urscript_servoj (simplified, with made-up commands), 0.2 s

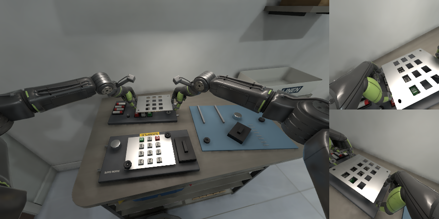R joints 94 16 -95 71 88 -46 42, 602 56 75, -14 31 -94, 92 39 0, 29, tips 15 16 124, 15 77 125, 6 43 74, -10 40 66, -21 39 60. L joints 97 59 -100 99 69 -51 70, 580 261 72, 8 -33 -94, -97 -25 0, 28, tips 15 -17 124, 15 -76 125, 6 -43 74, -10 -40 66, -21 -39 60. Torso joints 293. Base. Head 10 41. Camera 107 17 470, 74 13 -65, 18 -98 0
right: servoj([1.6359, 0.2797, -1.6652, 1.2411, 1.5342, -0.8063, 0.7247])
right: rq_move(179)
right: set_thumb([0.015, 0.016, 0.124])
right: set_index([0.015, 0.077, 0.125])
right: set_middle([0.006, 0.043, 0.074])
right: set_ring([-0.010, 0.040, 0.066])
right: set_little([-0.021, 0.039, 0.060])
left: servoj([1.6995, 1.0345, -1.7370, 1.7280, 1.1999, -0.8983, 1.2146])
left: rq_move(180)
left: set_thumb([0.015, -0.017, 0.124])
left: set_index([0.015, -0.076, 0.125])
left: set_middle([0.006, -0.043, 0.074])
left: set_ring([-0.010, -0.040, 0.066])
left: set_little([-0.021, -0.039, 0.060])
set_torso([0.293])
set_base([0.000, 0.000, 0.0000])
set_head([0.1793, 0.7097])

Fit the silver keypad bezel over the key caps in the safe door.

right: servoj([1.6575, 0.1694, -1.7032, 1.1854, 1.5401, -0.7825, 0.7859])
right: rq_move(178)
right: set_thumb([0.015, 0.017, 0.125])
right: set_index([0.018, 0.078, 0.126])
left: servoj([1.7277, 1.0992, -1.7699, 1.6969, 1.2871, -0.8500, 1.0899])
left: set_thumb([0.022, -0.017, 0.125])
left: set_index([0.016, -0.077, 0.125])
left: set_middle([0.006, -0.044, 0.074])
left: set_ring([-0.010, -0.041, 0.066])
set_torso([0.291])
set_base([0.000, 0.000, 0.0001])
